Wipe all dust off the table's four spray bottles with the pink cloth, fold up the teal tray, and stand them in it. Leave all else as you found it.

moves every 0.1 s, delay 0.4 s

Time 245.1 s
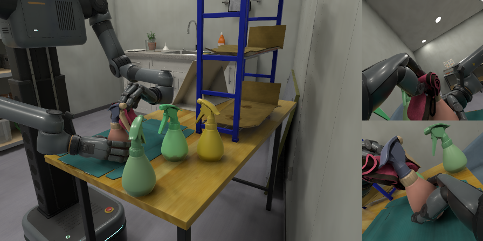C519 R448590446562534571576497435075t518500623i527589625m506594625r483591621e321539447 L448557449446544428509588547006t513473623i524451624m506449626r488455619e425540559

hold
Rt499537498
hold
hold
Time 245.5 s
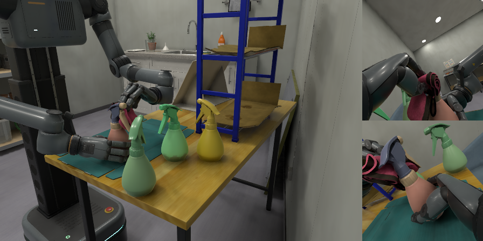C519 R448590446562534571576497435075t518500623i527589625m506594625r483591621e321539447 L448557449446544428509588547006t513473623i524451624m506449626r488455619e425540559

hold
hold
hold
hold
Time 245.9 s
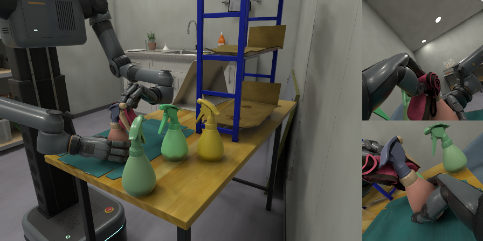C519 R448590446562534571576497435075t517500623i527589625m506594625r483591621e321539447 L448557449446544428509588547006t513473623i524451624m506449626r488455619e425540559

L505492506501501499500
L510485511503501497500
L509481506511501492500
L503480496519501486500
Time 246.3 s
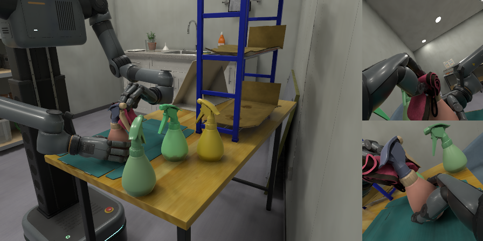C519 R448590446562534571576497435075t517500623i527589625m506594625r483591621e321539447 L448557449446544428509588547006t513473623i524451624m506449626r488455619e425540559

L497480487525500481500
L493480482527500479500
L492481481527500478500
L492482481527500479500
